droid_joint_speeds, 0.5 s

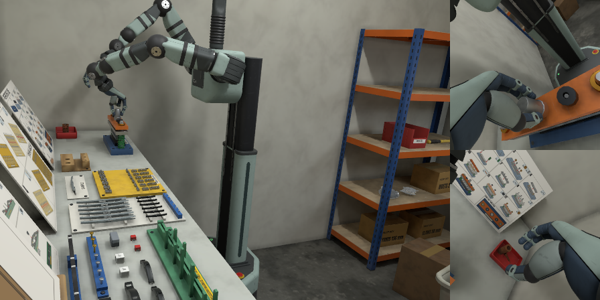R joints 152 9 8 111 11 -3 -6, 550 -201 253, 1 0 -100, 100 2 1, 38, tips 13 14 104, 20 65 106, 5 65 105, -8 34 56. L joints 109 -13 31 54 -11 -83 -121, 468 -56 154, 0 0 -100, 94 33 0, 21, tips 12 -18 104, 21 -51 106, 6 -53 106, -9 -36 47. Torso joints 799. Base. Camera 734 1629 470, -41 -87 -26, -91 40 8

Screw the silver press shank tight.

[0.00, 0.00, 0.00, 0.00, 0.00, 0.01, 0.00, 0.53, 0.000, 0.000, 0.000, 0.000, 0.000, 0.000, 0.000, 0.000, 0.000, 0.000, 0.000, 0.000, 0.23, 0.67, 0.47, 1.10, 0.61, 1.59, 1.02, 0.58, -0.001, 0.006, 0.000, -0.001, -0.025, -0.002, 0.000, -0.017, 0.000, 0.002, 0.004, 0.010, 0.002, 0.000, 0.000, 0.000]
